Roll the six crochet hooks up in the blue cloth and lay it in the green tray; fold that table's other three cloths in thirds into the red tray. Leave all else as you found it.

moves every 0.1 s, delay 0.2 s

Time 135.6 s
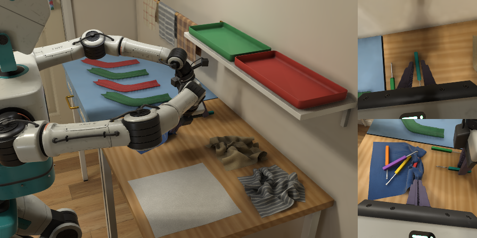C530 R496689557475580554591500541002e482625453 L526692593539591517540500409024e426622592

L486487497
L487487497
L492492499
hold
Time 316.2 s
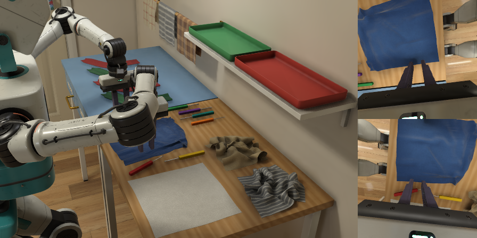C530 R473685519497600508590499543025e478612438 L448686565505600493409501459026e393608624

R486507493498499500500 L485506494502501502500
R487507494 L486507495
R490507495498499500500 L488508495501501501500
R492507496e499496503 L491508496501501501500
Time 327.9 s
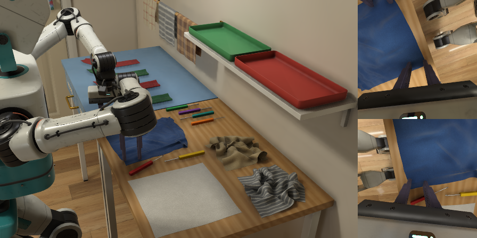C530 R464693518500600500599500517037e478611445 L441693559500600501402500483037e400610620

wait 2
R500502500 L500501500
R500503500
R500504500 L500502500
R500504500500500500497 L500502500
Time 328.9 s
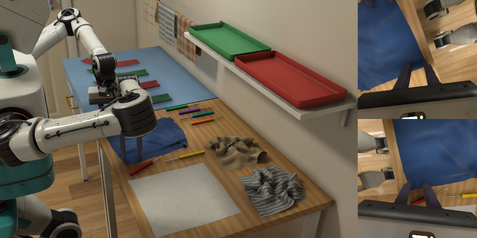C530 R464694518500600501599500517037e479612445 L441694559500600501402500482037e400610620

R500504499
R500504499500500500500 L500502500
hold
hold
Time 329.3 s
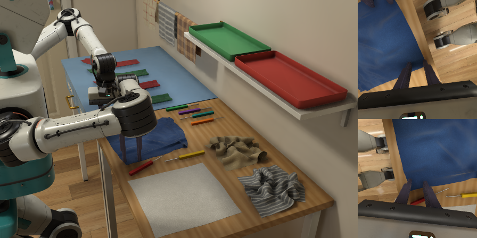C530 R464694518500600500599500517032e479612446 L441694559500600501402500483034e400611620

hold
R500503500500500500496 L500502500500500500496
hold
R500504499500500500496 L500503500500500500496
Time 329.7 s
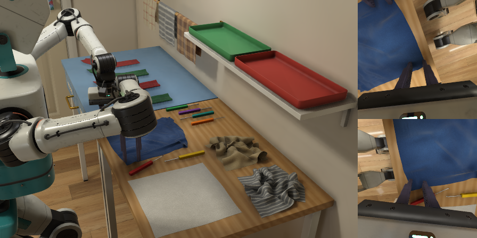C530 R464694518500600500599500517028e479612445 L441694559500600501402500483028e400611620

L500502500
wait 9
L500503501
hold
hold
L500502500
hold
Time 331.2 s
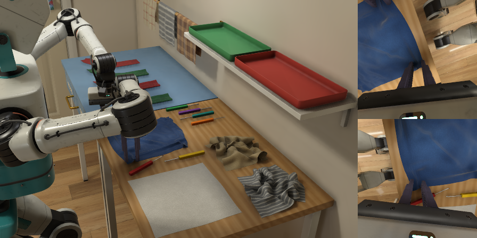C530 R464694518500600501599499517024e479612445 L441694559500600501402500483024e400611620

hold
hold
hold
hold
L500503500
hold
hold
L500502501
hold
hold
L500503500
hold
hold
L500502500
hold
hold
hold
hold
hold
L500503500
hold
hold
L500502500
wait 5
L500503500
hold
hold
L500502500
hold
hold
R500504499499500500495 L500503500500500500496
hold
L500502500
hold
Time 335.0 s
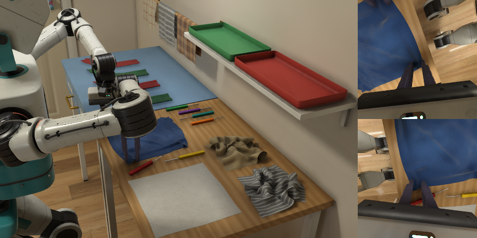C530 R464694518501600500599499517024e479612446 L441694559500600501402500483024e400611620

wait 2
L501503501
hold
L500502501500500500497
L500502500500500500490
L501502500500500500490
L500503501500500500490
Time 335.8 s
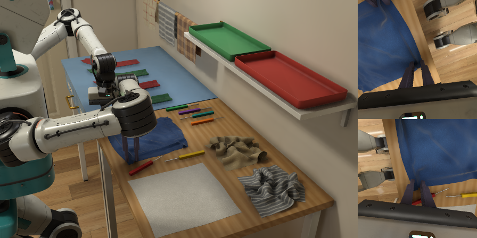C530 R464694518500600500599500517019e479612446 L441694559500600501401500483020e400611620

L500503501500500500509
hold
hold
hold
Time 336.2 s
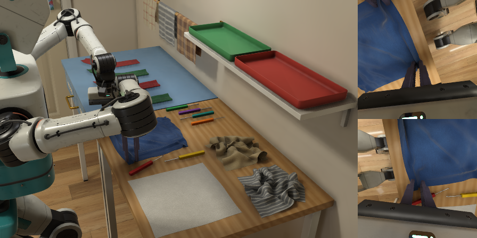C530 R464694518500600500599500517019e479612446 L441694559500600501401500483020e400611620

R501504499500500500496 L500503500500500500497
hold
L500503500500500501497
L500503500500500501497
L500503500500500500500
hold
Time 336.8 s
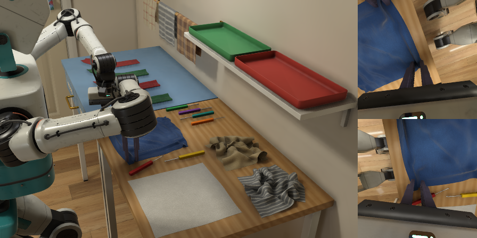C530 R464694518500600500599500517016e479612446 L441694559500600500401500483017e400611620

L500503501500500500509
hold
R500504499500500500496 L500503501500500500497
hold
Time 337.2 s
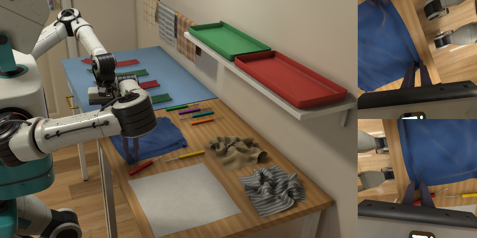C530 R464694518500600500599500517016e479612445 L441694559500600500401500483014e400611620

hold
hold
hold
hold
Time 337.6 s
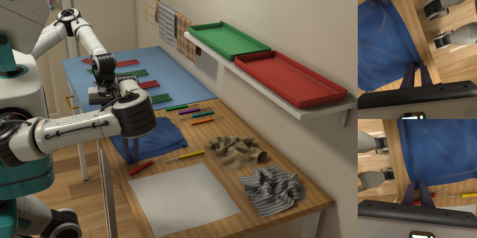C530 R464694518501600501599499517012e479612445 L441694559500600500401500483011e400611620

R501504499499499500497 L500504500500500501497
hold
R500504499500500501497 L500503500500500500497
hold
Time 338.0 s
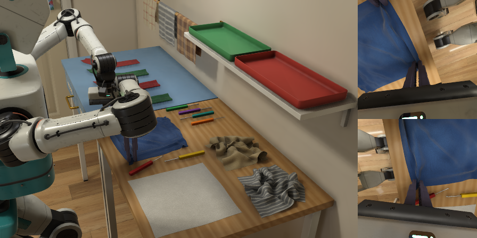C530 R464694518501600500598499518008e479612446 L441694559500600500401500483007e400611620

R500504499500500500495
hold
hold
hold
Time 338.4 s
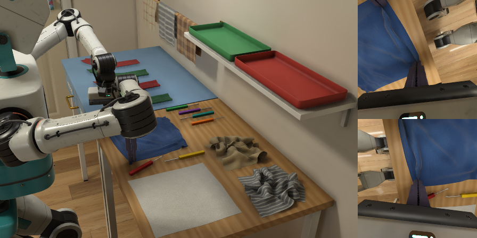C530 R464694518501600501598499518002e479612445 L441694559500600501401500483002e400611620

hold
hold
hold
hold
hold
hold
hold
hold
hold
hold
hold
hold
R500503499
hold
R500504499
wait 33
R501494500501498500500 L501494502499498499500
R502484501503497499500 L502484504498496497500
R502474502504496499500 L504475506497495496500
R502469502504495499500 L505469506497495496500
R503467503504496499500 L505467507497496496500
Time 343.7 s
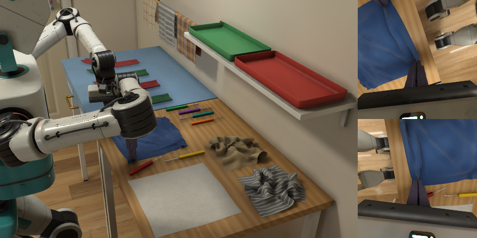C530 R464690518501600504598498521002e478610442 L441689560503600499402503479002e395609622

R504466503504496498500 L506467507498496496500
R507466505504496496500 L509466509499496494500
R509466506504496494500 L511465510501496493500e485486501
R511464507503496492500e491482498 L512464511501497493500e487485499
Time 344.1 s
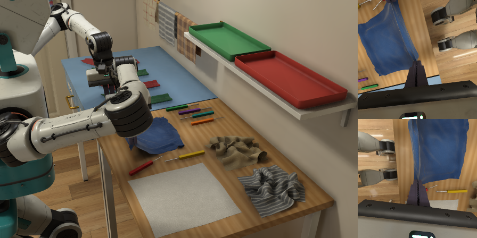C530 R466674520503599511596494527002e475605438 L444675563510599495404509473002e388605625

R512463507503496492500 L513463511501497493500
R513463508503497492500 L514463513502496492500
R515464509503497492500 L515464513502496492500
R516464509503496492500 L516464513502497492500
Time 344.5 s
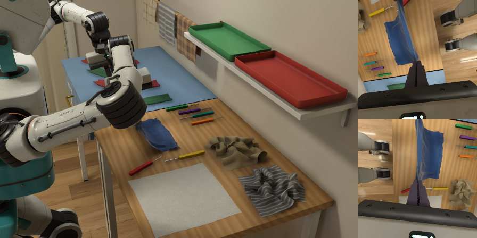C530 R471658523513598518593482532002e472598437 L450658568522597497407520468002e383599625

R516464509503496492500 L517465513502497492500
R517466508504497491500 L517466513502497493500e495489496
R518468508503497491500 L517468513502497493500e496489495
R519472509502498493500 L518471513503497493500
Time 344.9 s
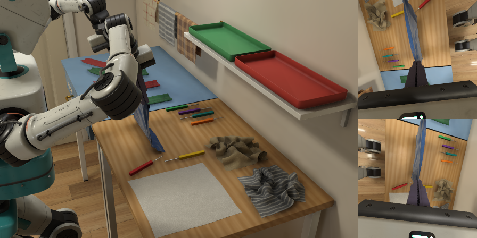C530 R477642528523594524588469536002e470594438 L457642573534594500412532464002e380595623

R521475509502500494500 L520475514503499494500
R523477509502501493500e495491507 L522477514503500494500
R524478510502501493500e495491508 L522478514504499494500
R525481509502501494500 L522481514504499494500
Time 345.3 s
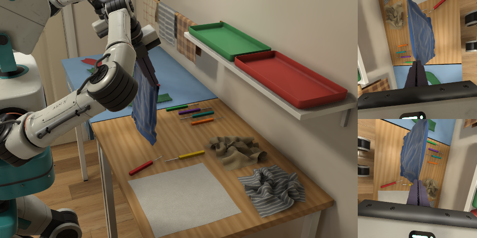C530 R485629533531590530584459537002e468590441 L465629578543590503417541463002e381593621

R526486509502500494500 L524486514503499495500
R529493510501500494500 L526493514503499496500
R531499511501501495500 L529499515503500496500
R533502511501501496500 L531502516502500497500
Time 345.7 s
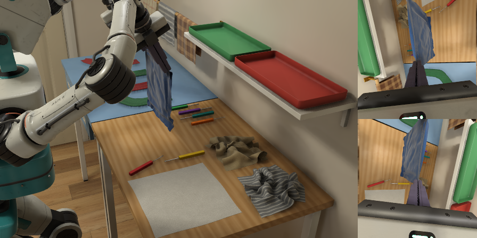C530 R495622538538586533580451535001e467589445 L475621583550586506420549464002e385591619

R533503510501501497500 L530503516502499497500
R529503509500501497500 L526503514502499497500
R523502506500501496500 L520502512502499497500e506500496
R514501503 L512501508
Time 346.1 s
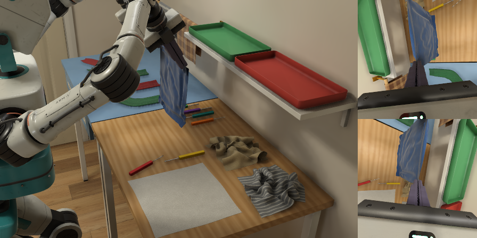C530 R508622543542584535578447534002e469591451 L488622589554584508423553466002e391593617

R506501499
hold
hold
hold
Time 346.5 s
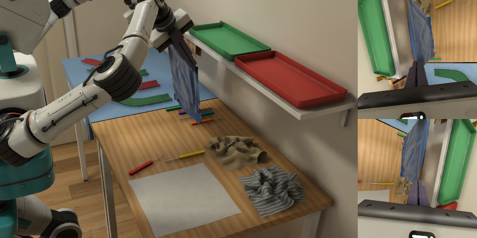C530 R512622545544583535576445534002e469592452 L492622591556583509424555466002e391593616

hold
hold
hold
hold
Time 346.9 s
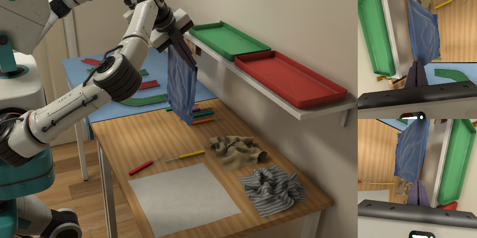C530 R512622545544582535576445534002e469592452 L492622591556582509424555466002e391593616

hold
hold
hold
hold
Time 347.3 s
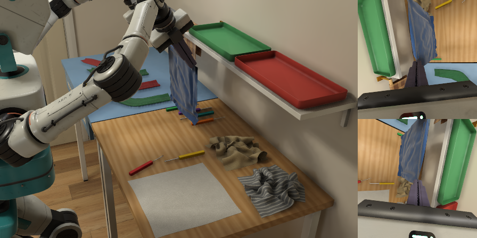C530 R512622545544582535576445534002e469592452 L492622591556582509424555466002e391593616

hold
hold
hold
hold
